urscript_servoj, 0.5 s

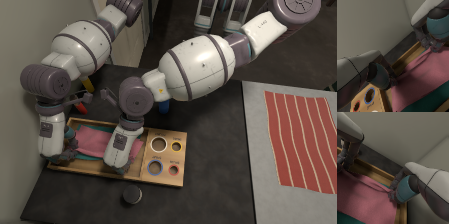R joints 51 26 -7 66 29 -63 -4, 866 -441 37, -1 1 -100, 100 -1 -1, 0, tips 22 44 153, 30 63 154, 6 63 154. L joints 82 -9 -86 44 35 -56 61, 853 -261 39, 0 1 -100, -99 12 0, 0, tips 21 -46 154, 29 -65 155, 5 -62 155. Torso joints 525. Base. Camera 970 -109 625, -49 -7 -87, -21 98 4
servoj([0.8849, 0.4481, -0.1279, 1.1449, 0.5008, -1.0964, -0.0766]) # right
rq_move(255) # right
set_thumb([0.022, 0.044, 0.153]) # right
set_index([0.030, 0.063, 0.154]) # right
set_middle([0.006, 0.063, 0.154]) # right
servoj([1.4281, -0.1572, -1.5029, 0.7677, 0.6033, -0.9849, 1.0636]) # left
rq_move(255) # left
set_thumb([0.021, -0.046, 0.154]) # left
set_index([0.029, -0.065, 0.155]) # left
set_middle([0.005, -0.062, 0.155]) # left
set_torso([0.525])
set_base([0.000, 0.000, 0.0000])

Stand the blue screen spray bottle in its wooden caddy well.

servoj([0.9053, 0.4467, -0.1316, 1.1379, 0.4991, -1.1089, -0.0758]) # right
rq_move(147) # right
set_thumb([0.022, 0.022, 0.153]) # right
set_index([0.030, 0.094, 0.155]) # right
set_middle([0.006, 0.094, 0.155]) # right
servoj([1.4398, -0.1604, -1.4917, 0.7587, 0.6143, -0.9889, 1.0459]) # left
rq_move(147) # left
set_thumb([0.022, -0.021, 0.153]) # left
set_index([0.029, -0.093, 0.155]) # left
set_middle([0.006, -0.093, 0.154]) # left
